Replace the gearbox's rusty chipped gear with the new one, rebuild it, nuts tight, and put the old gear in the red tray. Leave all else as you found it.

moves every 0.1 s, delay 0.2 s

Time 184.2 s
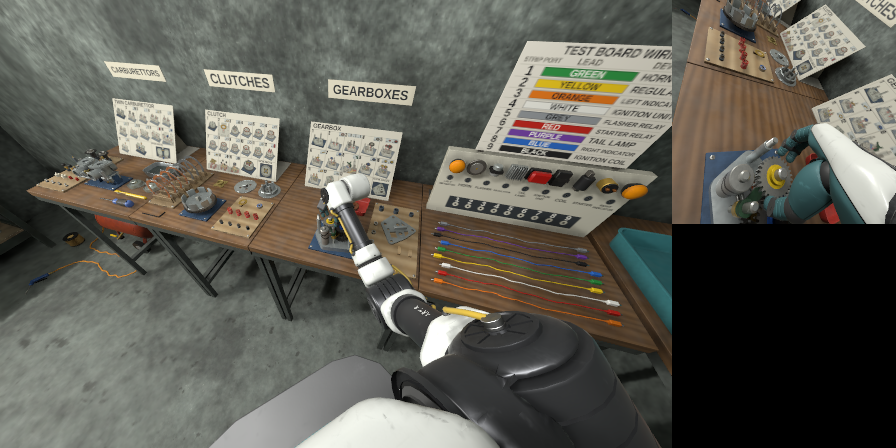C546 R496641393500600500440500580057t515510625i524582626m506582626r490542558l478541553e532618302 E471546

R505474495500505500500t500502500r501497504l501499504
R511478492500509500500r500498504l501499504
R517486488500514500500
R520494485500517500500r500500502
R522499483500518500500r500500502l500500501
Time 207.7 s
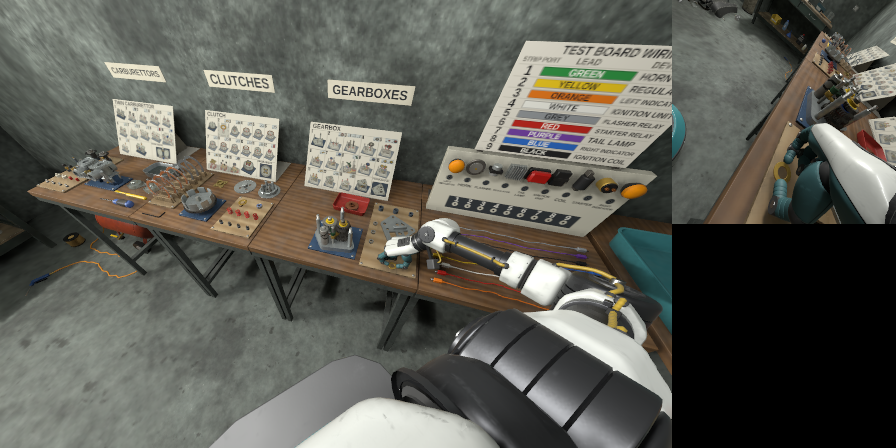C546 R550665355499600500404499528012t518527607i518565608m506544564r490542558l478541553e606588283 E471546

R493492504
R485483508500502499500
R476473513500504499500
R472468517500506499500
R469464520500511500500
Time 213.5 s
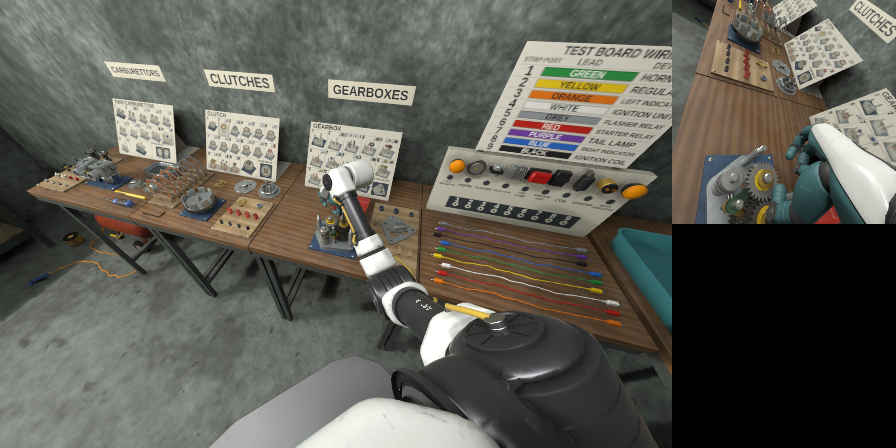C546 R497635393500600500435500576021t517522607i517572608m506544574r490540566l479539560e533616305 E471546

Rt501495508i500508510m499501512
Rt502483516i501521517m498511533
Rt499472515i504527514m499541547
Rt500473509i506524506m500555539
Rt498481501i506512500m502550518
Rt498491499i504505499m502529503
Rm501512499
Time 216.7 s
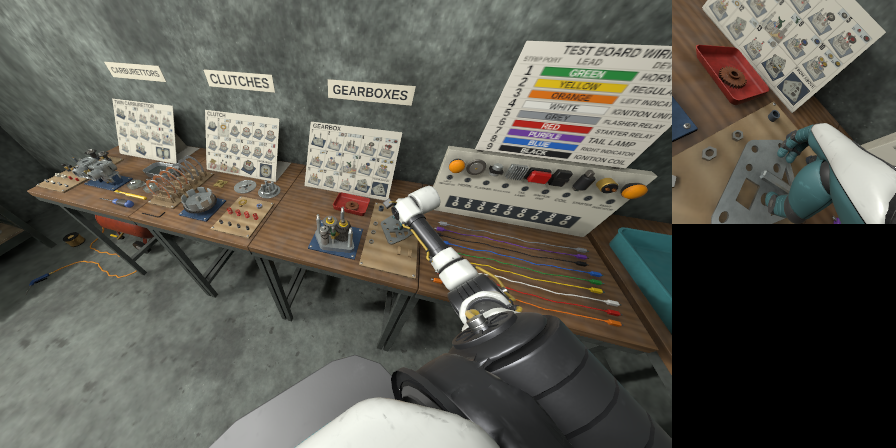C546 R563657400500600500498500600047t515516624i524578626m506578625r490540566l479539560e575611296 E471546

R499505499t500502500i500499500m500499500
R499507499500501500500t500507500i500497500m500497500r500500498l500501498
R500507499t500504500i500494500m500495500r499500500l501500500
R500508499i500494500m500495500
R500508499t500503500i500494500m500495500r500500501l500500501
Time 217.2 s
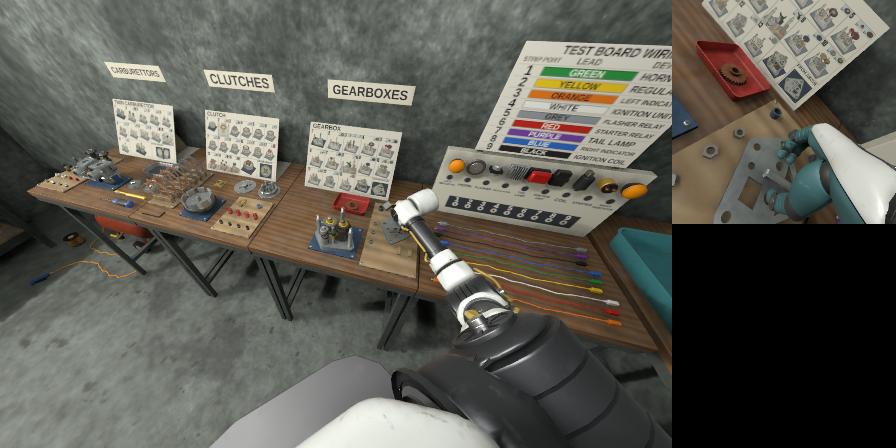C546 R563660400500600500499500600037t515521624i524574626m506574625r490540565l479539559e574612296 E471546

R499506499t500503500m500496500
R499503499t500503500
R499501499i500498500m500499500
Rt500506499i500496499m500497499r500500498l501500498
Rt500501500i500499500m500499500r499500500l501500500
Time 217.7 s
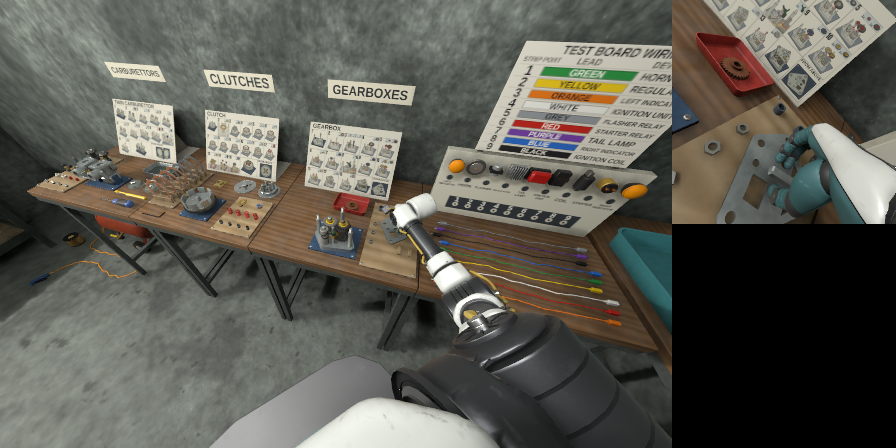C546 R563663400500600500499500600027t516525624i524567626m506568625r490540566l478539560e572613295 E471546

Ri500501500m500500501r500500501
Rt499498501m500501501r500500501l500500501
Rt499503500i500495500m500495500
Rt500504500i500495500
Rt500505500i500495500m500494500
Rt500504500i500495500m500495500
Rt500504500i500495500m500495500
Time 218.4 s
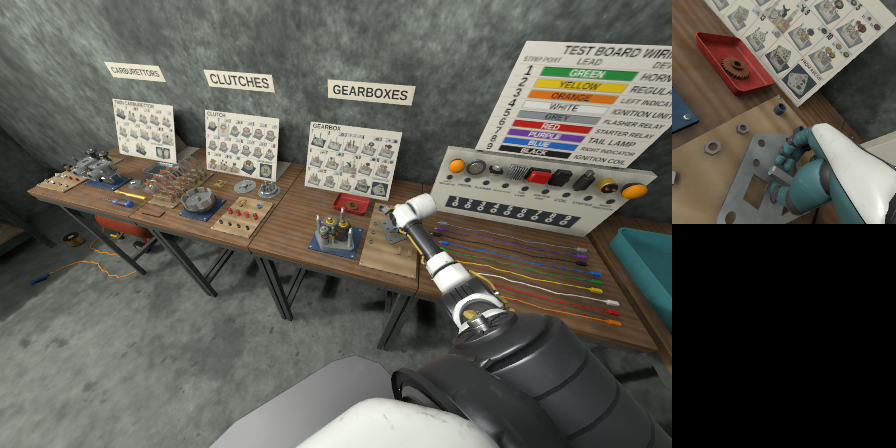C546 R563663400500600500499500600017t515530624i524562625m506562625r490540566l479539560e572614295 E471546

Rt500504500i500494500m500494500
Rt500504500i500494500m500500499
Rt501507498i499496498m500496498
Rt503525489i497488494m499488493r500500498l500500498
Rt505540478i495480489m498480489r500500497
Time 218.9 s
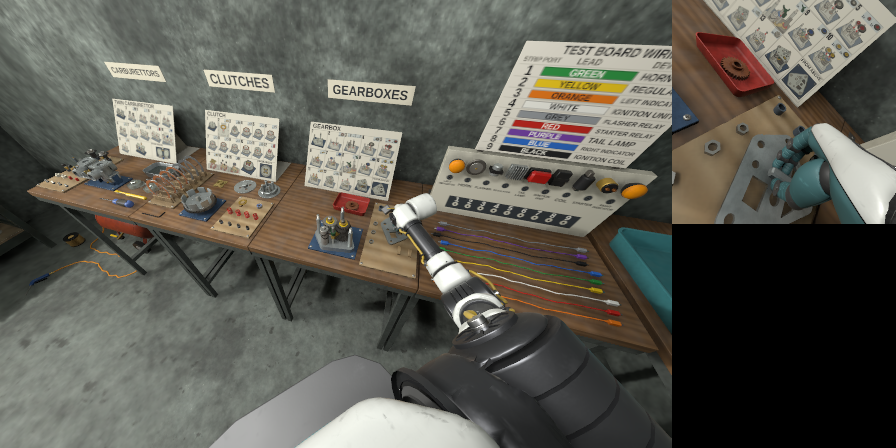C546 R563663400500600500499500600009t515533625i524557626m506558625r490540566l479539560e572613295 E471546

R500494499t506543474i495477488m498479487l501500497
R499485499m498478488r500500497
R499476499500499500500i491480490r500500497l501501497
R498471499m497477487
R497463498500499500500t508542475i494478489r500500497l500500498
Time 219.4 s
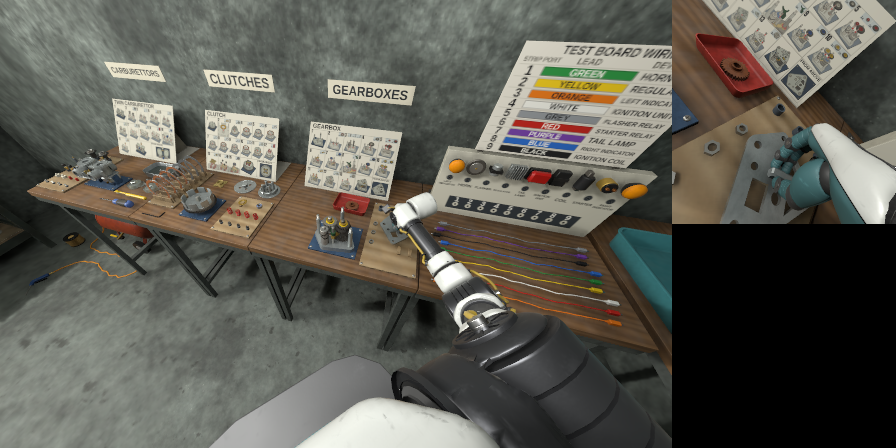C546 R563659400500600500498500600005t514536623i525555625m506557625r490540562l479539556e574612295 E471546

R495453498500498500500t508541475m498476486l500500498
R494446498500497500500r500501497l500500498
R494445498500497500500
R489453497500494500500i496475488m498478487r500501498l500501498
R480468495500488500500
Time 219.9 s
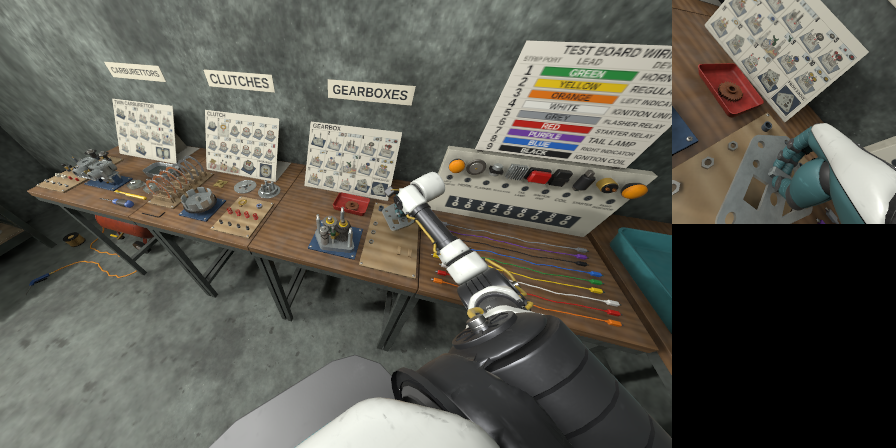C546 R561639400500600500495500600005t516536623i522557625m506556625r490541558l479540553e582604298 E471546

R472483494500484501500
R468491493500482501500t505541475r499501499l500501499
R467496493501481501500
R467498492501480500500
R467498492501480500500r500502499
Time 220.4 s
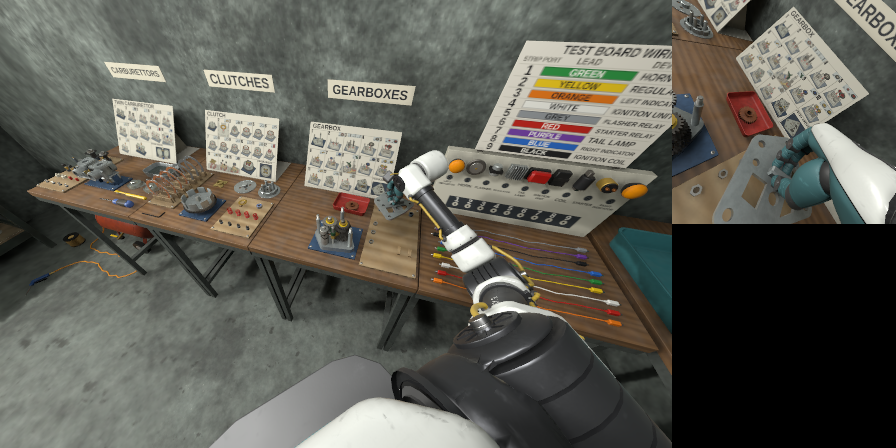C546 R549628397500600501471499596005t517536623i524557626m507556625r490542557l478541551e580604301 E471546

R466498492500481501500
R466497493501481501500
R467497493501481500500
R467498492501480500500
R467498492500480501500
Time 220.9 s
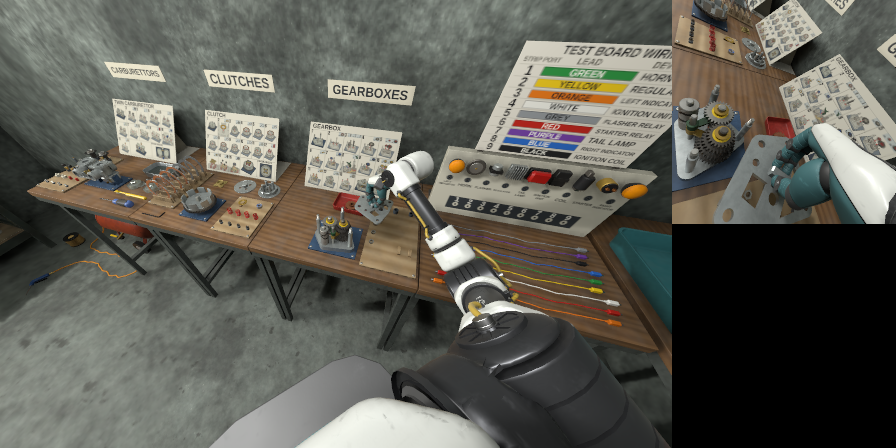C546 R532628394499600502440498580005t517536623i524557626m507556625r490543556l478542551e570608304 E471546

R467498492500481501500
R467497492501481501500
R467497492501481501500
R468497492501481500500
R469498493501482500500
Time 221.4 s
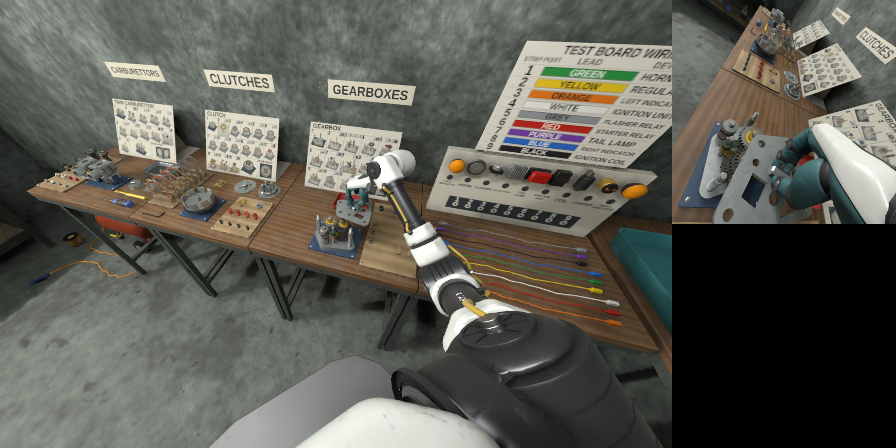C546 R515628391497600502416496554005t517536623i524557626m507556625r490543556l478542551e557610308 E471546

R474498494500484500500
R481502495500488501500
R489508496500494501500
R496511497500498500500t504541476i494475487m498479487
R499505498
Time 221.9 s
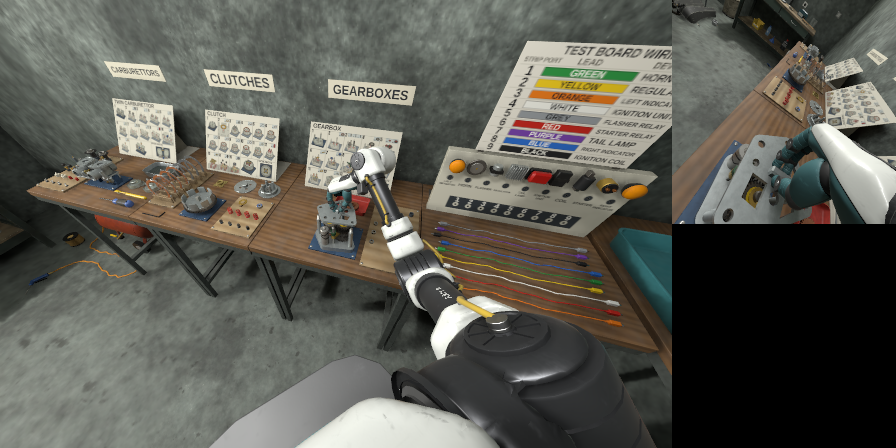C546 R502630388496600502404495529005t517536623i524557626m507556625r490543556l478542551e547609310 E471546

hold
hold
hold
R499498498501499500500
R500499498501498501500
R500499499500498501500
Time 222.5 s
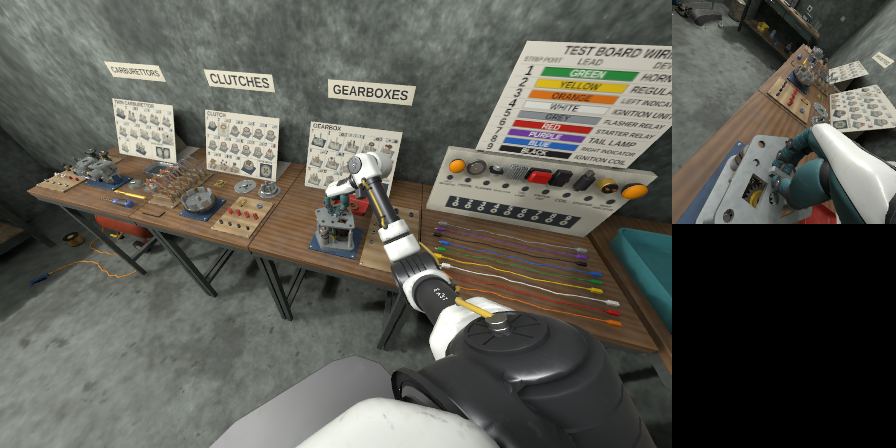C546 R501632388496600502404496528005t516536623i524557626m506556625r490543556l478542551e546610310 E471546

R500499499500499501500
R499499499500499501500
R499500498500498501500
R500499499500498501500
R500499499500498501500
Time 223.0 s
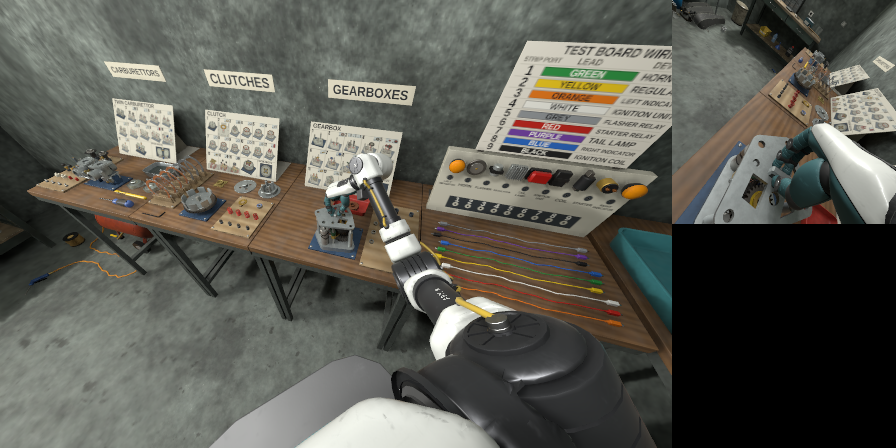C546 R501633388494600502403494525005t516536623i524557626m506556625r490543556l478542551e547610310 E471546

R500500498
R499500498501499501500
R500501498
R500502499
R500504499
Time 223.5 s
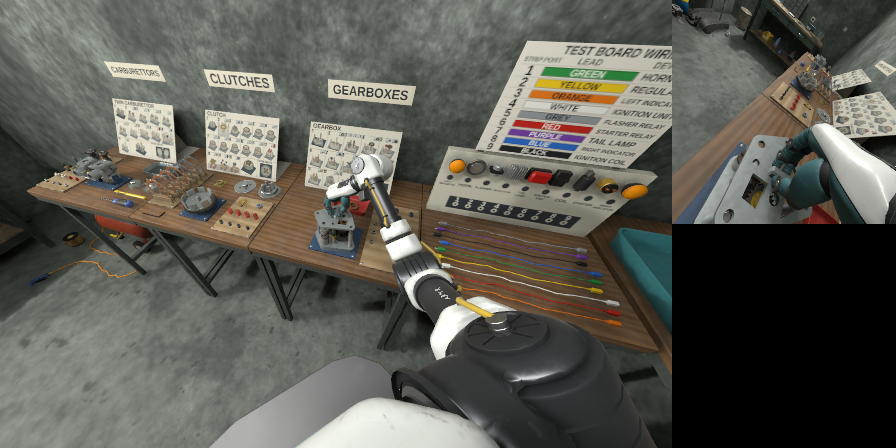C546 R501634388492600503403492523005t516536623i524557626m506556625r490543556l478542551e547610310 E471546

R499503499
R499503498t503541476
R499503498
R500503498
R500503499
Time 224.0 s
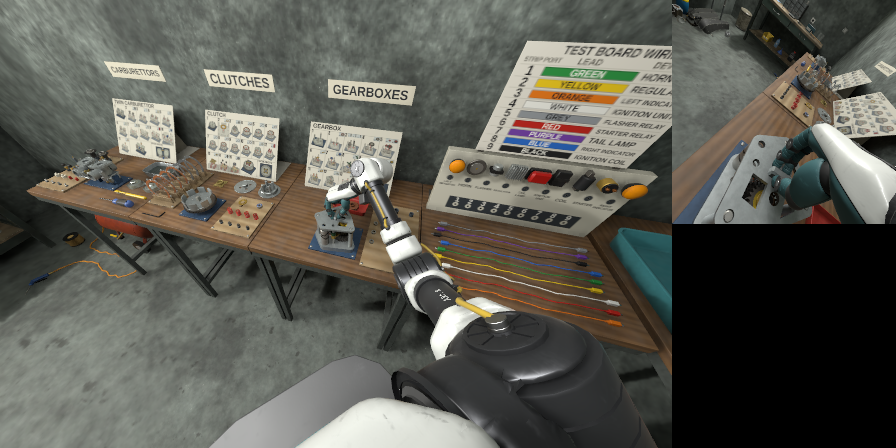C546 R501637388492600503403492523005t516536623i524557626m506556625r490543556l478542551e547611309 E471546

R499503499
R499503498
R499501498
hold
hold
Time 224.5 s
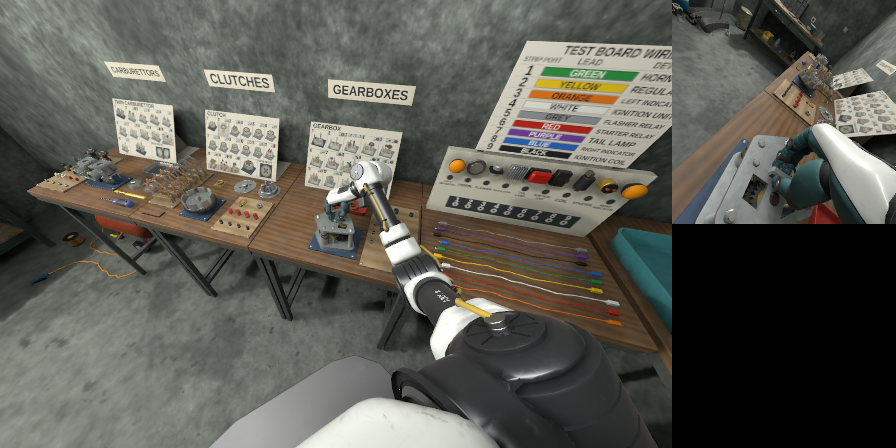C546 R501639388492600503403492523005t515536623i524557626m506556625r490543556l478542551e547611309 E471546

Rt501522491i497487494m499489494
Rt500501500i500499500m500499500
R499499498t500498500i500502500m500502500
R500497499499499499500t500497500i500504500m500504500
R499489499499499497500t500491499i500510499m500511499r500499502l500499501
R499479499499500496500t500490500i500511499m500511499r500496504l501497503
R498475498499500495500t500494501i500507500m500507500r500499505l500499504
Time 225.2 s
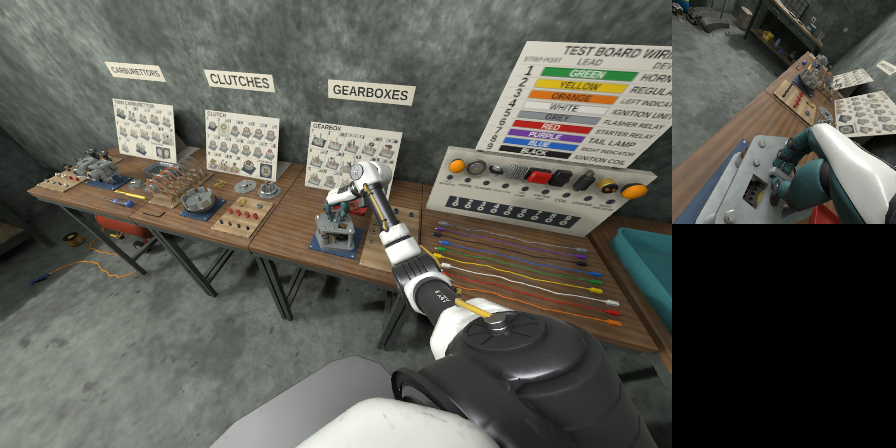C546 R501638388494600502403494522015t515532624i524561625m506561625r490543556l478542551e546610310 E471546

R499478498499500495500r500499503l501499503
R499487498i500499501m500499501r500500506l501500506
Rt500501500i500499500
R500498499i500499500r500499505
Rr500500502
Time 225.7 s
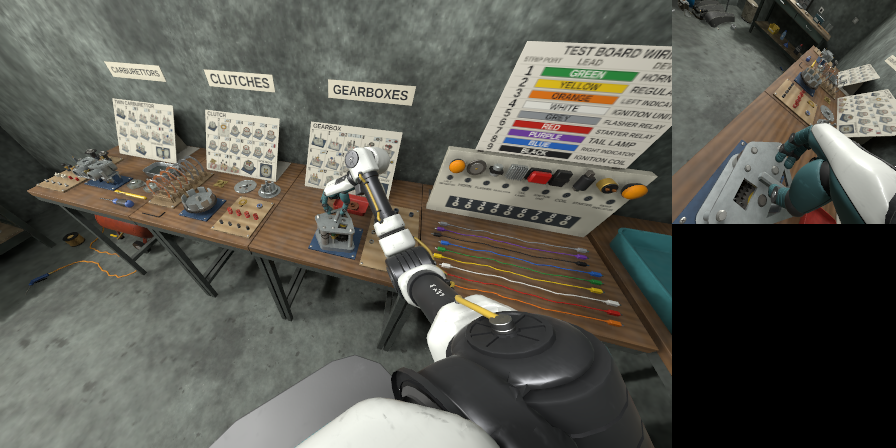C546 R501631388500600500403500522027t515525625i524568626m506568626r490541564l479539558e543608313 E471546

hold
Rt500499500i500502500m500499499
Rt500491502i499511502m500492494
Rt500478502i497525502m499478476
Rt500468499i495532499m500478462
Rt500471497i492527496m500487459
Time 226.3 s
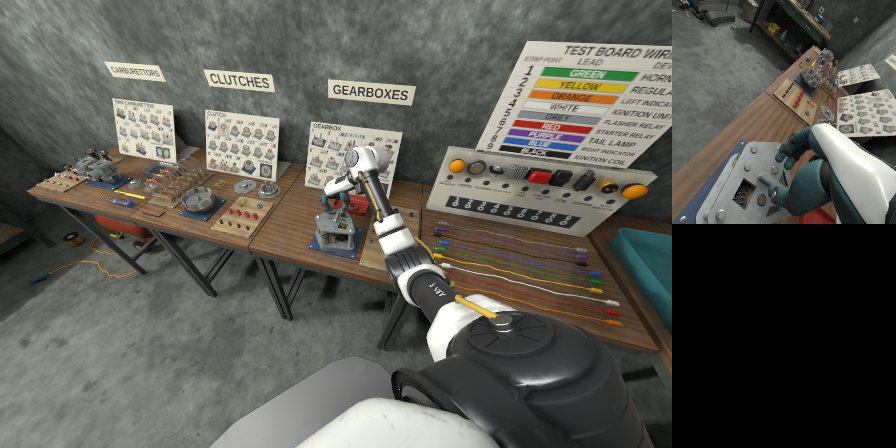C546 R501630388500600500403500522032t515521626i524574627m506562622r490540566l479539559e543608313 E471546

Rm501497476
Rt500491498m501499490
Rm500500495
Rm500500496
R501498499500502500500t500511502i500489502
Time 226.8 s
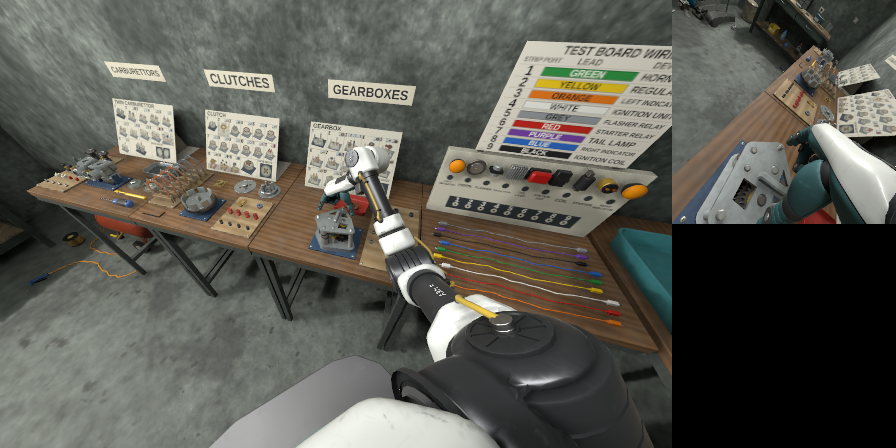C546 R501630388500600500403500522072t515488623i515606624m506543577r490540566l479539559e543608313 E471546

R505498499500505500500
R509498500500508500500t500513501i500486501
R513498501500512500500t500509497i500489493
R516498502500515500500t500509493i500489489
R519498503500517500500t500510487i501489483
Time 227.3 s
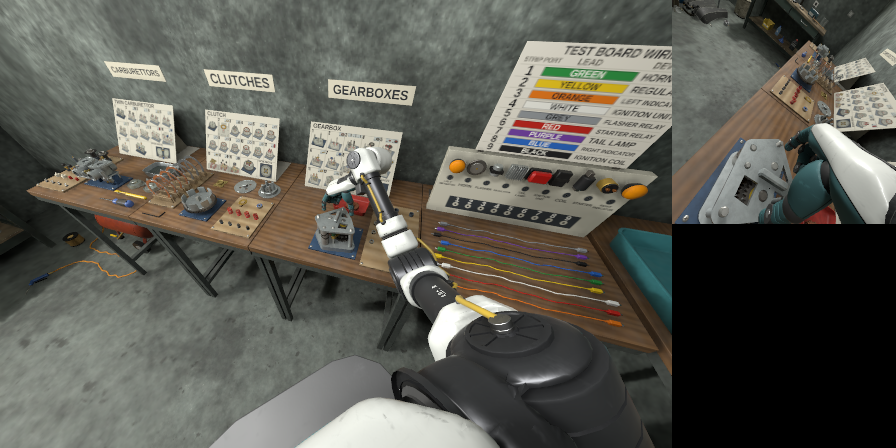C546 R505630389500600500406500533049t515502625i515589625m506544575r490540566l479539559e546609311 E471546

R519498503500517500500t501511485i501490488
R519498503500517500500t501512488i501490493
R518498502500517500500t501513493i501491498
R518498502500517500500t500504498i500499499m500500499
R518499503501517499500t501512496i502490496m500500497r500500498l500500498
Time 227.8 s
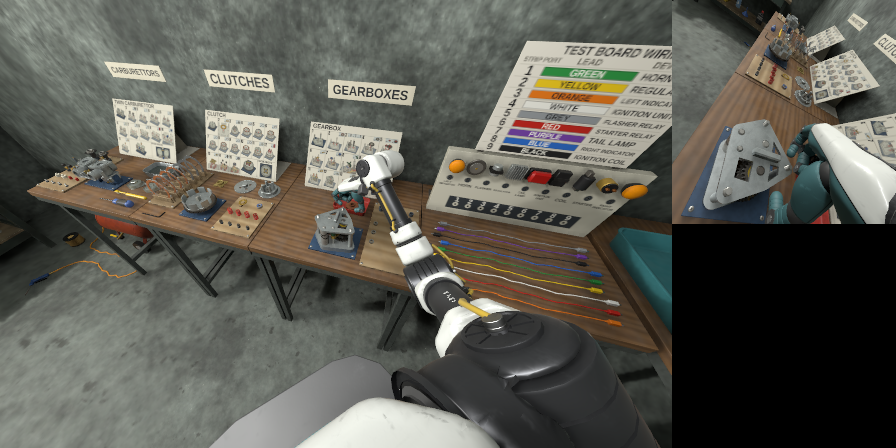C546 R514630391500600500418500558026t516518608i516574608m506544575r490540566l479539559e556611307 E471546

R519499503501517499500t500501500i500498500m501500500r500500501l500499500
R519498502500517500500m500500501r500500501
R519497502500517500500t500497501i500500501r500500501l500500501
R519498503500517500500t501509497i502490496m500500498r500500498l500501499
R518499503500517500500t501501500i500501500m500500501r500500499l500501500
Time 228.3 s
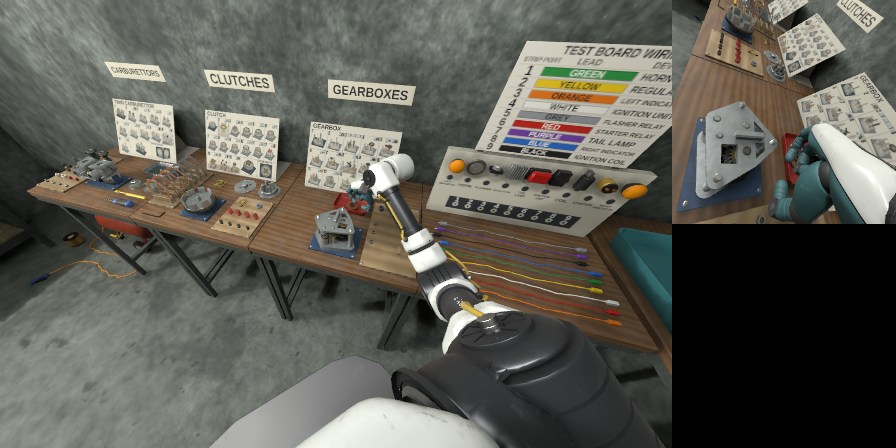C546 R525630393500600500442500582017t517524606i517568607m506543574r490540566l479539559e562612304 E471546

R519498503500517499500m500500501r500500501l500500501
R519498502500517499500t500496502m500500501r500500501
R519501502500517500500i499502501
R519505503501517500500
R516517502500514499500
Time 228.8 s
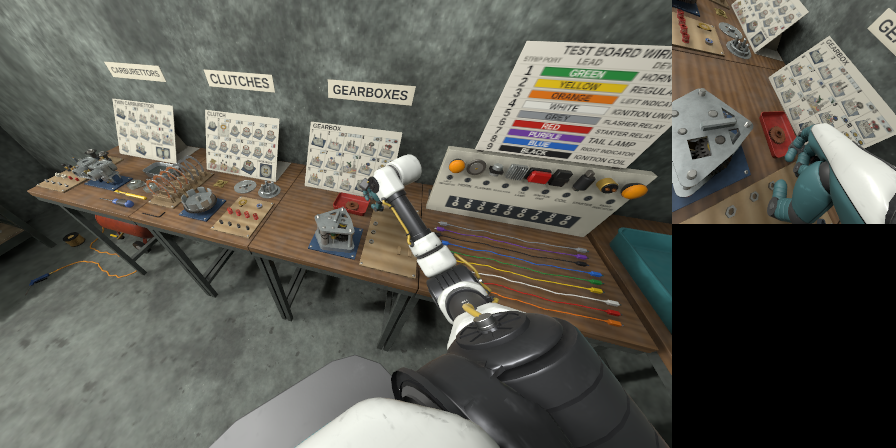C546 R535631395500600500470500595015t517526607i517569607m506543574r490540566l478539560e566612302 E471546

R510532501500509499500
R504544500500505500500
R501548499
R500546499
R499541499
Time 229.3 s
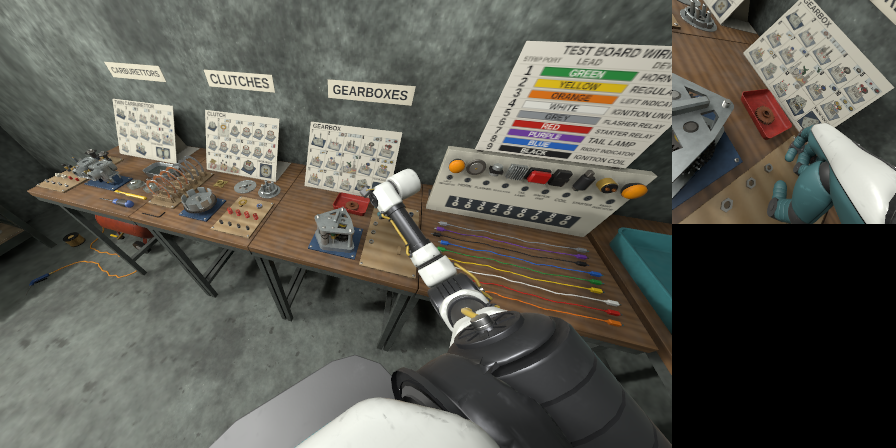C546 R540648396500600499485500599015t517526607i517569608m506543574r490540566l478539560e564617297 E471546

R499533498
R499524498
R500513499
R499504499
R499499499
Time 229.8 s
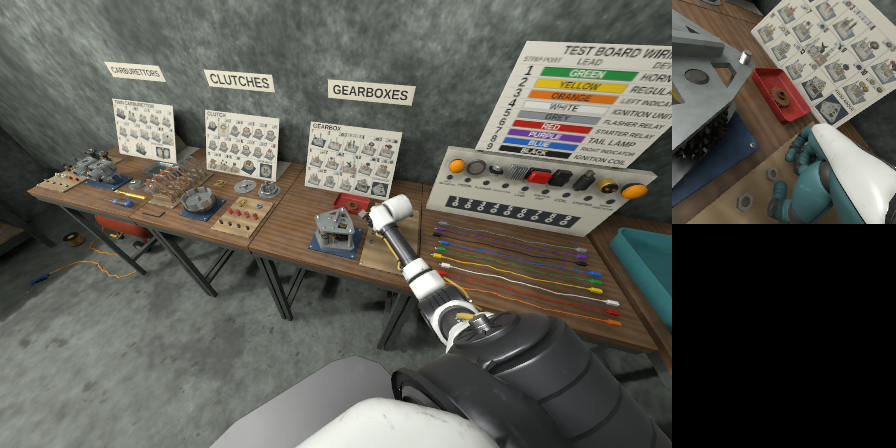C546 R540665396500600500485500599015t517526607i517569608m506543574r490540566l478539560e560620294 E471546

hold
hold
R499504500
R499510501
R499512500500501500500
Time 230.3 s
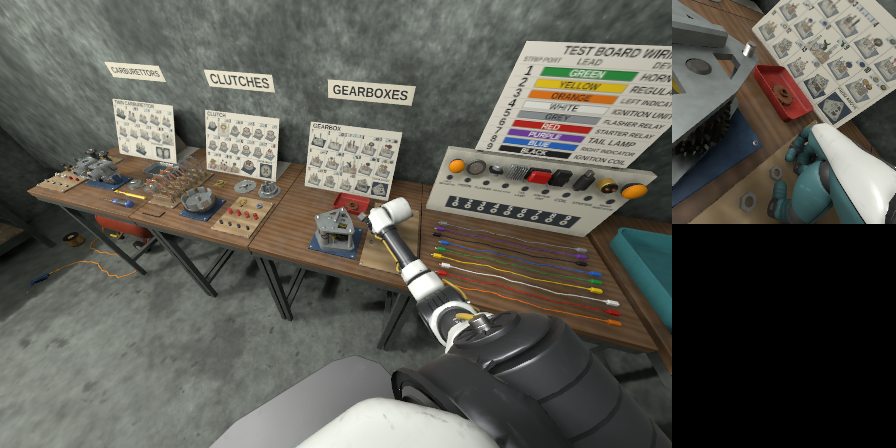C546 R540666397500600500485500599015t517526607i517569608m506543574r490540566l478539560e559620294 E471546

R500510500
R500505499
hold
hold
Rt500505499i500495500
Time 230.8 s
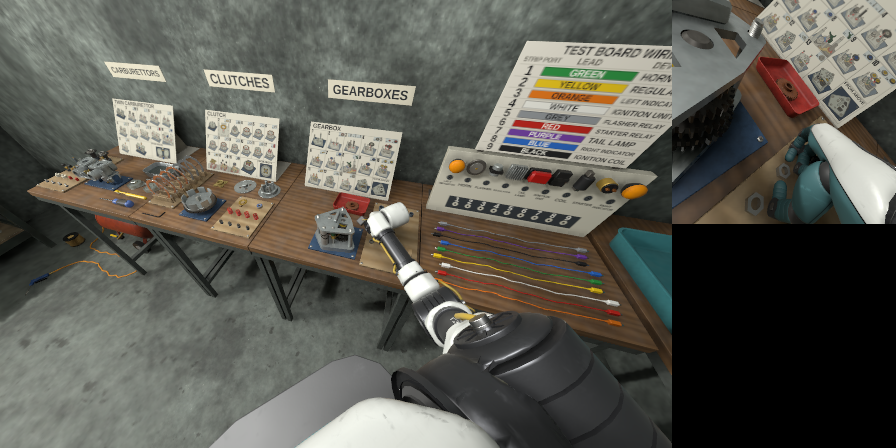C546 R540670397500600500486500599015t517526607i517569608m506543574r490540566l478539560e558621294 E471546

hold
Rt500505500
Ri501495500
Ri501495500
Rt500501500i501495500
Rt500499500i500499500
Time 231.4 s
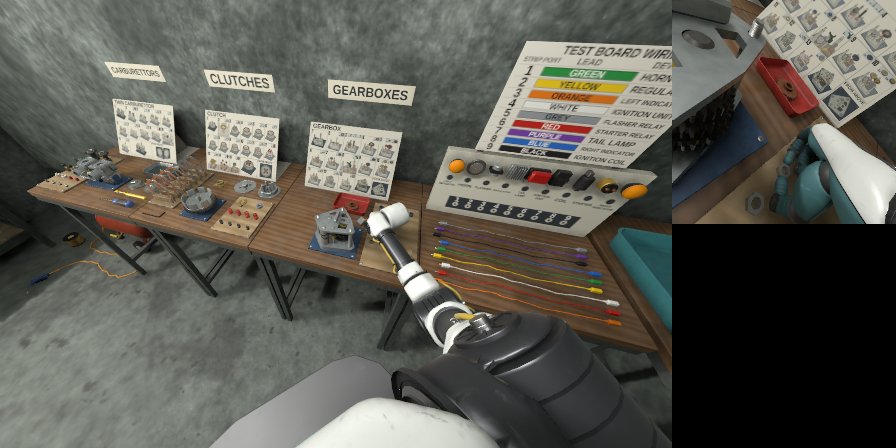C546 R540670397500600500486500599006t517531607i518562608m506543574r490540566l478539560e558621294 E471546

Rt500501498i500498498m500500499r500500499l501500499
Rt501505497i501495497m500500497r500500497l501500497
Rt501507496i501494496
R499497499i501494497m500500497r500500497l501500497
R499491499t500507498i501492497m500500497r500500497l501500497
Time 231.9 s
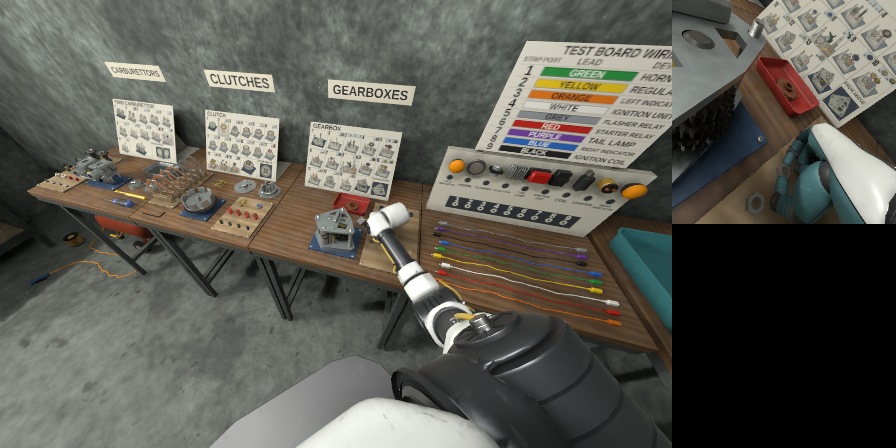C546 R540670397500600500486500599005t518532605i518560607m506543571r490540563l479539557e558621294 E471546

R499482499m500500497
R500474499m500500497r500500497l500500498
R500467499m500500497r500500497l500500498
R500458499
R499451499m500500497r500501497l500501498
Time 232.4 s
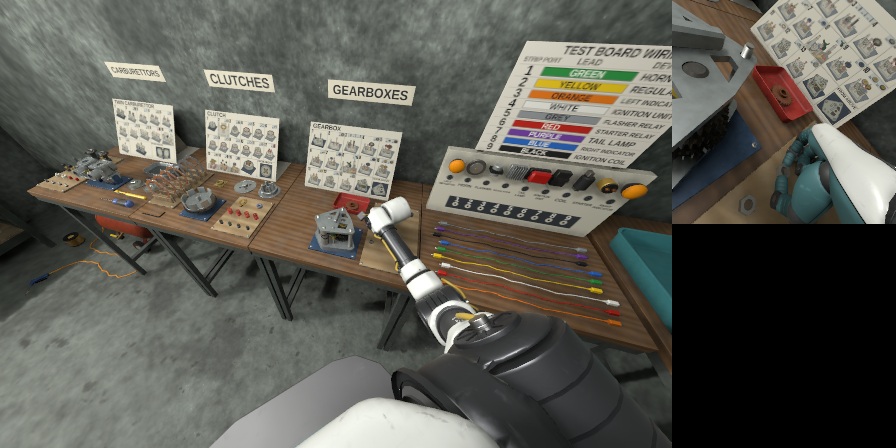C546 R540659397500600500486500599004t518532606i518560608m506543567r490540559l479539554e560619294 E471546

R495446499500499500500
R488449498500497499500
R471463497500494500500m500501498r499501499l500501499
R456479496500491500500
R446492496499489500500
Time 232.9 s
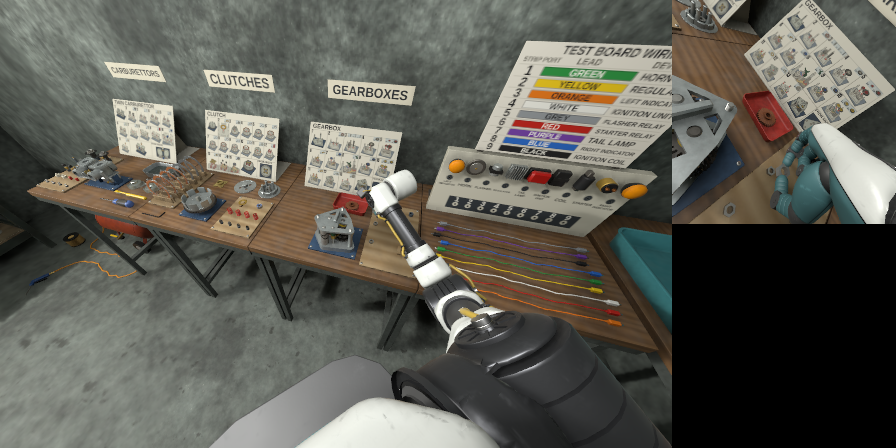C546 R532637396500600501480499598003t518533606i518559608m506544563r490541557l479541552e561615300 E471546

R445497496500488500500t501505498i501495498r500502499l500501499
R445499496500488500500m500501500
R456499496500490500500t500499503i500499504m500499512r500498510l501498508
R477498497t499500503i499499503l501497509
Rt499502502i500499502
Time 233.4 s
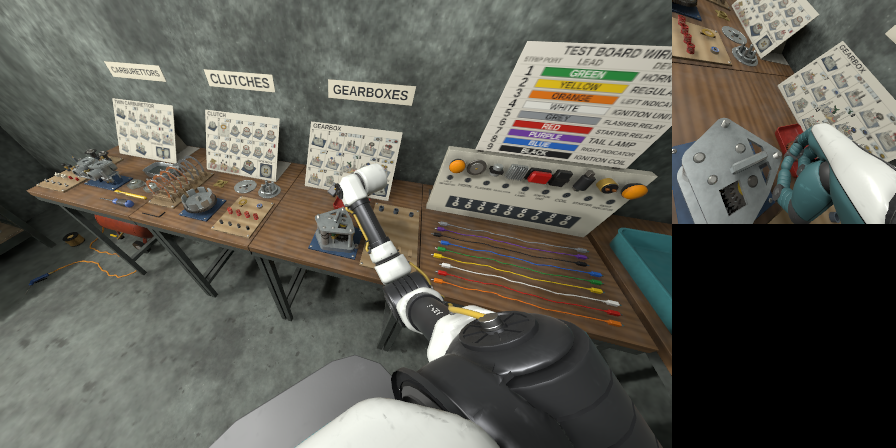C546 R507636395500600500462500592000t518539605i520552607m507543568r490541561l479540555e539618302 E471546

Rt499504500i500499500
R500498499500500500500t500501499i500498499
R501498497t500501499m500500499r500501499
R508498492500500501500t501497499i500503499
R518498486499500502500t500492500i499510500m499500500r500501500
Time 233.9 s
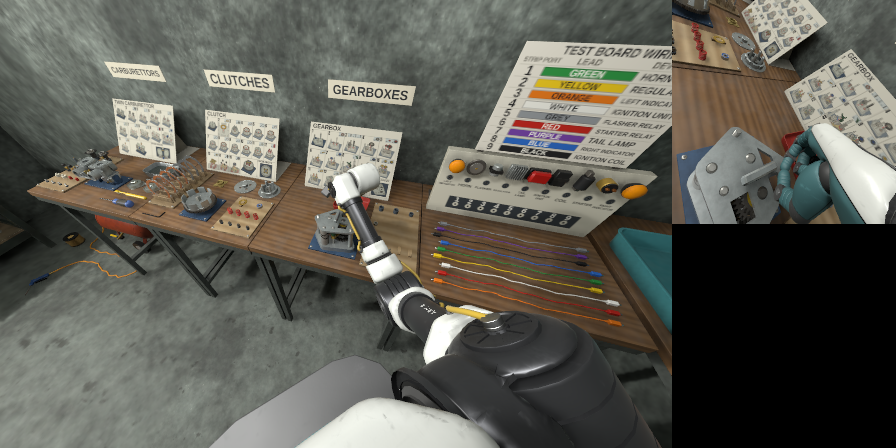C546 R507636395500600500462500592000t517539606i519552608m507543574r490540566l479539560e537618302 E471546

R529498480499500503500t500489500i498514500m500500501r500500501
R536498475499500504500t500491501
R540499472498500505500t500495500
R538504472497500506500
R529518475497500507500
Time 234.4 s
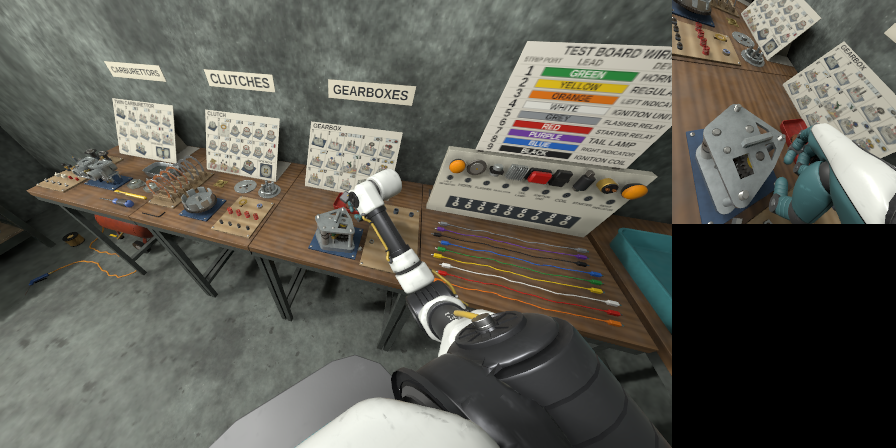C546 R522636385495600498462500592011t518529607i517565608m507543575r490540566l479539560e562619295 E471546

R516532481497500508500
R503540489496500508500
R494543496497500507500
R489541499498500505500
R488535499499500503500
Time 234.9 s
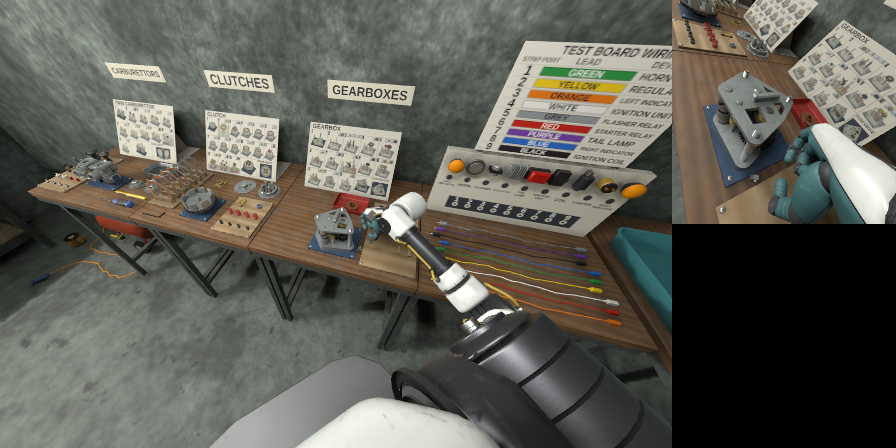C546 R528652377482598492462500592011t518528606i517566608m507543575r490540566l479539560e579616285 E471546

R490525499
R493516498
hold
R499501499
hold
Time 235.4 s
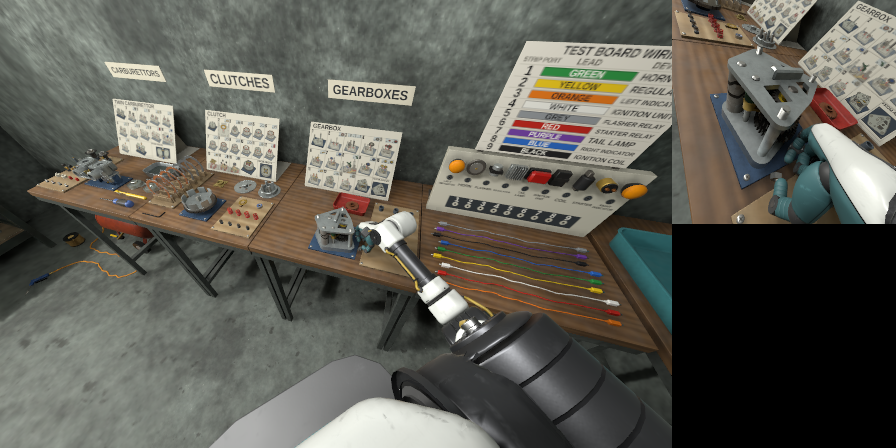C546 R524665376479597492462500592011t518528606i517566608m507543575r490540566l479539560e571622282 E471546

hold
R499502499500499500500
R498505499500498500500
R498507499500497501500
R499507500500497501500
R500507500
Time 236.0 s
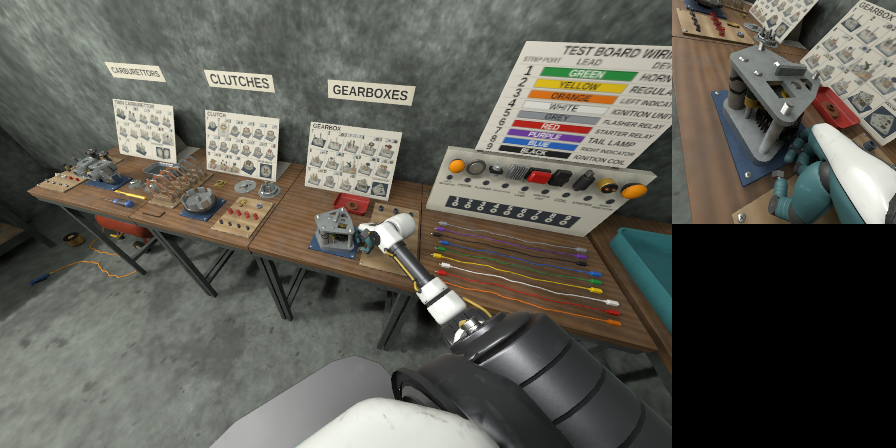C546 R524667376479597491459500591011t518528606i517566608m507543575r490540566l479539560e570622283 E471546

R499506500499498500500
R499504499
hold
hold
R499498499
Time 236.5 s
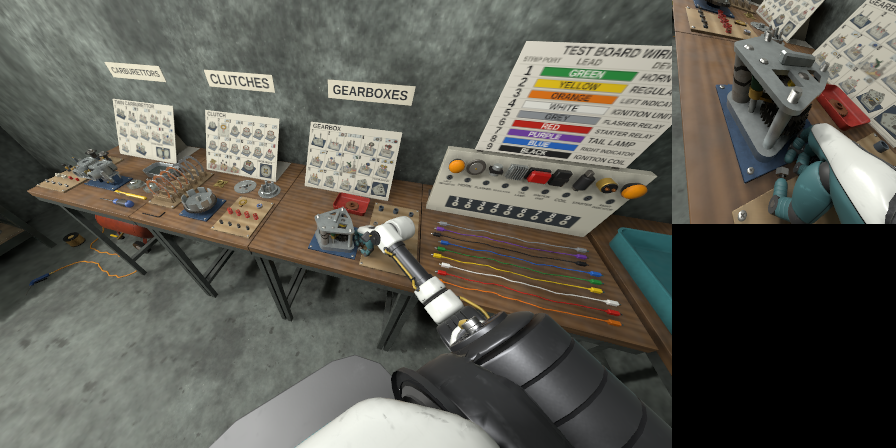C546 R524671376479597489457500590011t518528606i517566608m507543575r490540566l479539560e569622283 E471546

hold
Rt500505500i501495500
hold
Ri501495500
Ri500495500
Rt500501500i500495500
Rt500497500i500495500
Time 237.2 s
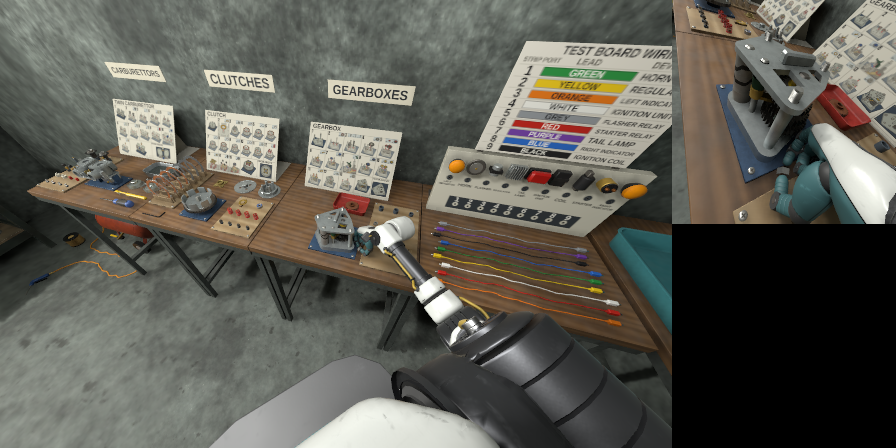C546 R524670376479597489457500590004t518533606i518560608m507543575r490540566l479539560e569622283 E471546

Rt500496500i501495500
Ri501495500
Rt500499500i500497500
Rt500504499i500499498m500500499r500500499l500500499
Rt500504500i500498499
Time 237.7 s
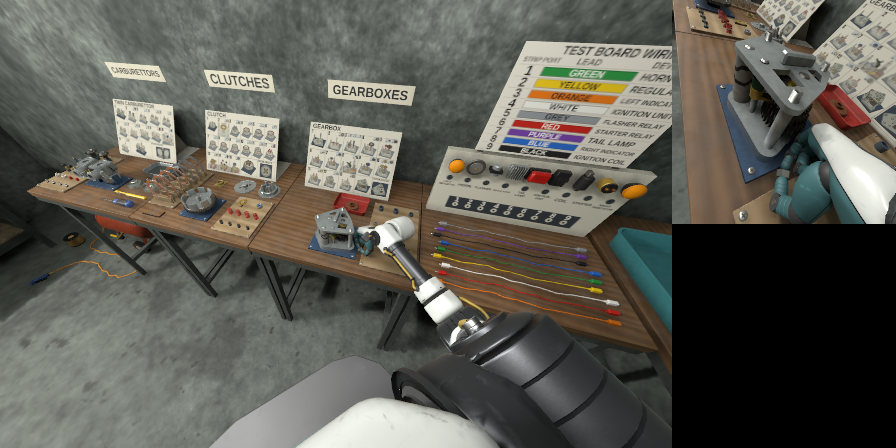C546 R524670376479597489457500590003t517530606i519553608m507543575r490540566l479539560e569622283 E471546

Rt500505500i500498500
Rt501500500i500498500
Rt500502499i501496498m500500498r500500498l500501499
Rt500504497i501494495m500500497r500500497l501500497
Ri501494496m500500497l501501497
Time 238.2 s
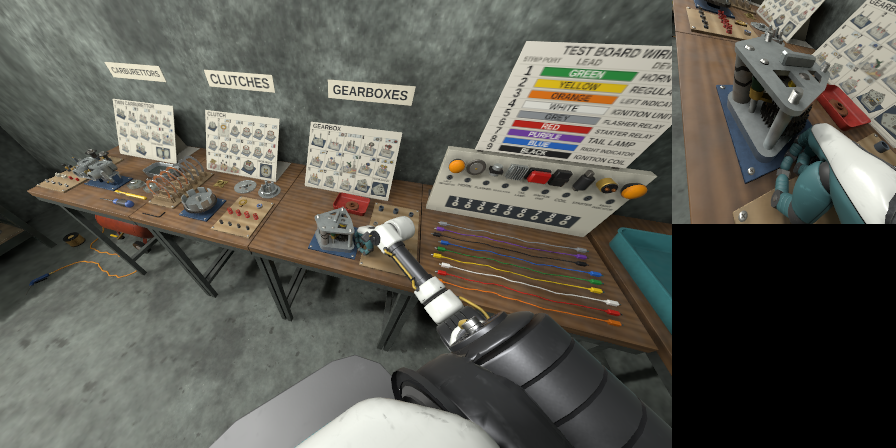C546 R524670376479597489457500590000t518533606i519553608m507543574r490540565l479539559e569622283 E471546

R499496499t500505498i501492496m500500497r500500497
R500490499m500500497r500500497l501500498
R503485498m500500497l500500498
R508483496m500500497r500500497l500500498
R514487493
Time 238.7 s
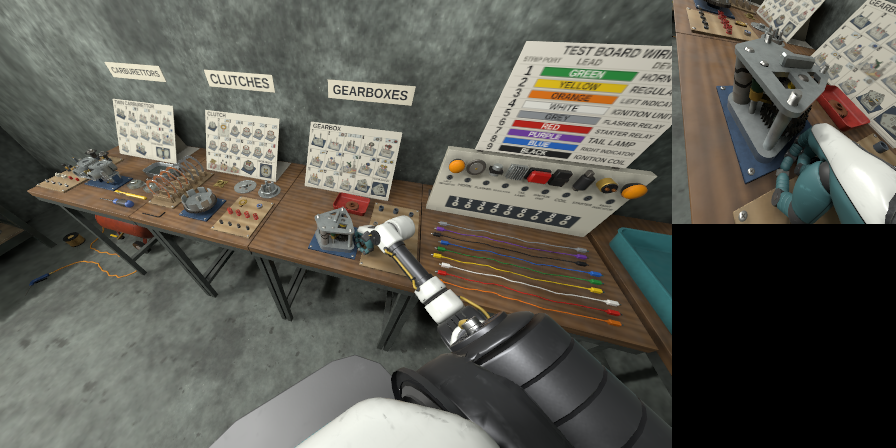C546 R524668376479597489457500590000t517535606i519552609m507543569r490540561l479540555e571621283 E471546

R520492491m500500497r500501497l500501498
R523497489
R525499488
R522503490m500501498r500501499l500501499
R515507493
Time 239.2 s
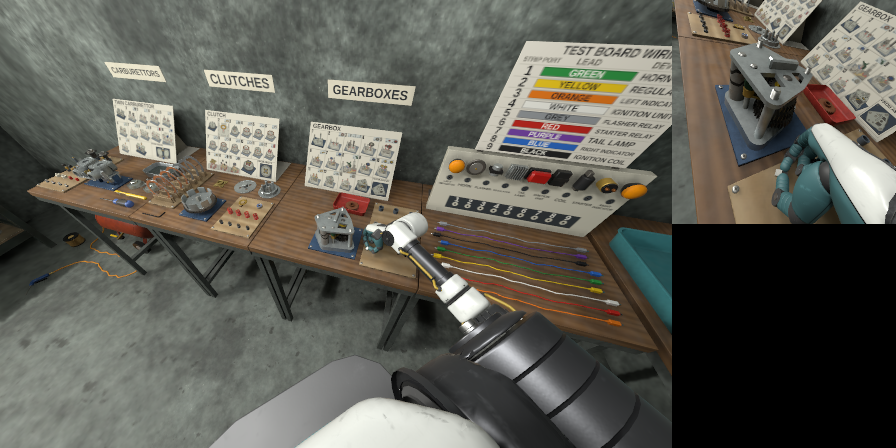C546 R535664372479597489457500590000t517535606i519552609m507544565r490541557l479541552e586614280 E471546

R508507496
R503504498i502492495r499501499l500501499
hold
hold
hold
